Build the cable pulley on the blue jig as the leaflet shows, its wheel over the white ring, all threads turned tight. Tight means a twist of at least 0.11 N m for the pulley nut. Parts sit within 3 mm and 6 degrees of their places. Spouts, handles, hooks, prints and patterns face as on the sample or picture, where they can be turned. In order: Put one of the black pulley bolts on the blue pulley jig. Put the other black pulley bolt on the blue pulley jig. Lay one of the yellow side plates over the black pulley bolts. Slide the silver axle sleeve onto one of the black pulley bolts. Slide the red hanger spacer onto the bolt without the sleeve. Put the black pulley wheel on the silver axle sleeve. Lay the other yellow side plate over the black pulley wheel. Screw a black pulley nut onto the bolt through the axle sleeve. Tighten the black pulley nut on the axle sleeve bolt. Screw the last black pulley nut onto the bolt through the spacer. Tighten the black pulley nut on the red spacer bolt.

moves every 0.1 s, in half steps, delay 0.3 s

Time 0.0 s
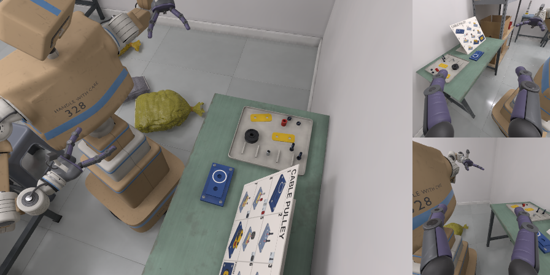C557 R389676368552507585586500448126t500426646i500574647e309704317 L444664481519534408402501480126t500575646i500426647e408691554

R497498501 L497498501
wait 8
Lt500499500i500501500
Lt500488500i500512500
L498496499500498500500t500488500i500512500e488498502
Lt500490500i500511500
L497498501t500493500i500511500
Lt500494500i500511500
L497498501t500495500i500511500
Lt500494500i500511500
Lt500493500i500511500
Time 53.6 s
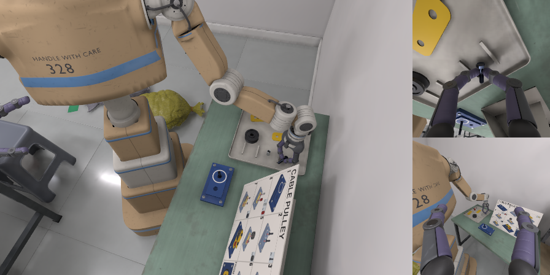C557 R379617342595507531531500405126t500426646i500574647e281640358 L549741378488599494549500413004t500511646i500490646e496664405

L501498507497536501500
L501498507500536500500
L502496505500536500500
L500496504500538500500
L501496507500538500500
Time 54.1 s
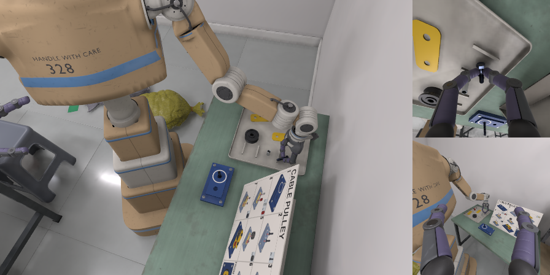C557 R379617342595507531531500405126t500426646i500574647e281640358 L549741379486599498518500402004t500511646i500490646e498663407

L501496507500536500500
L501496507498536499500
L502498505498536499500
L502498505500528500500
L501496503500520500500
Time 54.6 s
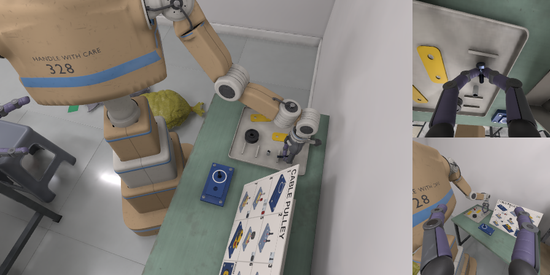C557 R379617342595507531531500405126t500426646i500574647e281640358 L550741380486599503484500401004t500511646i500490646e500663408

L501496503500512500500
hold
L499496502
hold
hold
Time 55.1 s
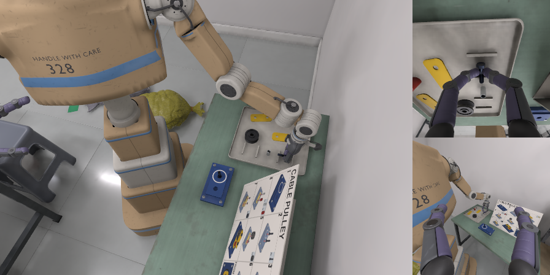C557 R379617342595507531531500405126t500426646i500574647e281640358 L551741381487599505468501405004t500511646i500490646e501662409

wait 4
L499500504
hold
L500500504
L499500502
L499502502
L497502501
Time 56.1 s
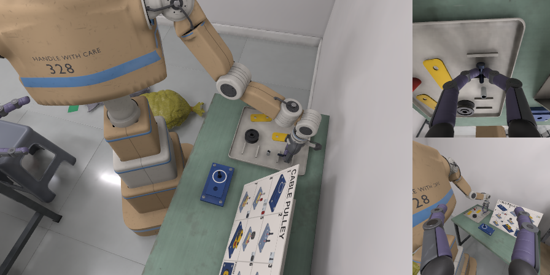C557 R379617342595507531531500405126t500426646i500574647e281640358 L551741381487599505468501405004t500511646i500490646e501662409

L499496502
hold
hold
hold
hold
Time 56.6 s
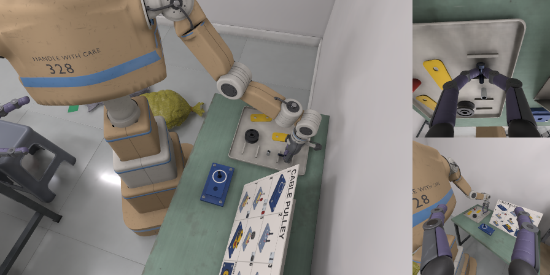C557 R379617342595507531531500405126t500426646i500574647e281640358 L551742381487599505468500405004t500510646i500490646e501662408

hold
Lt500492497i500511496
L497498501500502500500t500496498i500505498
Lt500501500i500499500
Lt500503500i500498500
Lt500505500i500496500
L497496503498500499500t500507500i500494500
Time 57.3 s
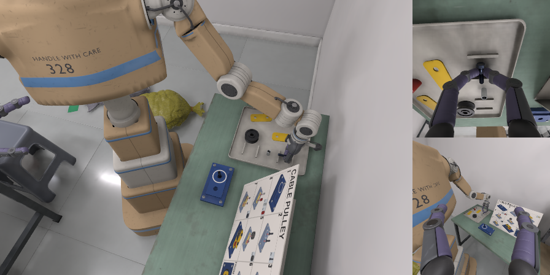C557 R379617342595507531531500405126t500426646i500574647e281640358 L551742381487599505467501406006t500511646i500488647e502662408

L497496503496498494500t500505500
L495496502493498484500i500497500
L494494504491498475500
L491492505487500467500
L490494504487500462500
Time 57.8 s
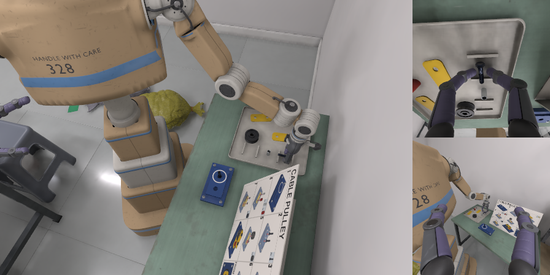C557 R379617342595507531531500405126t500426646i500574647e281640358 L551742381492600503468500405020t500518646i500482647e497665410

L490494504487500462500
L490496503487500462500
L492498503487500462500
L492500503485500462500
L491500505485500462500
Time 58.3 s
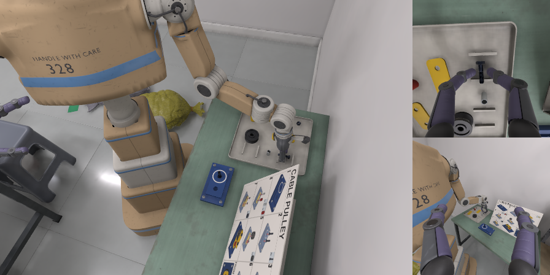C557 R379617342595507531531500405126t500426646i500574647e281639358 L549740382523597492468500405020t500519646i500482647e479674422

L491500505487500462500
L492502503487500462500
L494504504487500462500
L494504504487500462500
L494502504489500468500
